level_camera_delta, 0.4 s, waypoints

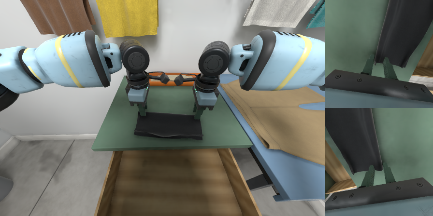R 135 316 288, 1 100 1, 5 -1 100, 26. L -75 315 305, 0 100 1, -7 1 -100, 27. Base. Head 0 45. Camera 1154, 0 71 71, 100 0 0

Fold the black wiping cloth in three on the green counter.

R498521503499500500500 L503521502499500499500 B500500500 E500499
